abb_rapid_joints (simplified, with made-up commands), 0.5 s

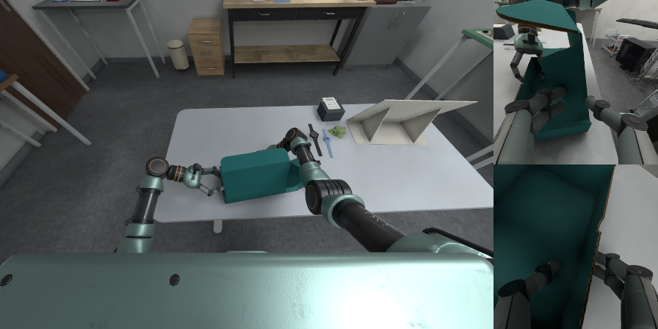R joints 38 -3 39 37 -84 -41, 571 -65 30, -8 62 -78, 82 49 30, 45, tips 0 -32 146, 12 30 146, -12 31 147. L joints -1 14 101 76 -92 10, 412 101 145, 0 -88 -47, -100 0 0, 28, tips 0 22 144, 12 -23 146, -12 -24 146. Torso joints 743. Base. Head 0 57. Camera 118 0 741, 54 0 -84, 0 -100 0
T_ROB_R: MoveAbsJ [38.0,-2.6,39.5,36.8,-83.9,-40.7], v10, fine, tool0;
T_ROB_R: g_MoveTo 45.4;
T_ROB_R: Set_thumb [0.0,-31.9,146.0];
T_ROB_R: Set_index [11.5,30.5,146.3];
T_ROB_R: Set_middle [-11.5,30.5,146.7];
T_ROB_L: MoveAbsJ [-0.6,13.7,100.7,75.7,-92.3,10.1], v10, fine, tool0;
T_ROB_L: g_MoveTo 27.8;
T_ROB_L: Set_thumb [0.0,21.7,144.1];
T_ROB_L: Set_index [11.5,-23.0,145.6];
T_ROB_L: Set_middle [-11.5,-23.5,146.2];
Set_torso [743.0];
Set_base [0.0,0.0,0.0];
Set_head [-0.1,57.3];

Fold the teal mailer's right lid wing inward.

T_ROB_R: MoveAbsJ [37.7,-2.8,37.9,37.4,-81.8,-42.0], v20, fine, tool0;
T_ROB_R: g_MoveTo 49.4;
T_ROB_R: Set_thumb [0.0,-36.7,147.8];
T_ROB_R: Set_index [11.5,30.8,146.3];
T_ROB_R: Set_middle [-11.5,31.2,146.3];
T_ROB_L: MoveAbsJ [1.3,18.4,98.4,80.5,-91.9,9.8], v60, fine, tool0;
T_ROB_L: g_MoveTo 43.2;
T_ROB_L: Set_thumb [0.0,29.9,145.7];
T_ROB_L: Set_index [11.5,-31.3,146.6];
T_ROB_L: Set_middle [-11.5,-28.1,146.6];
Set_torso [741.9];
Set_base [-0.1,0.1,0.0];
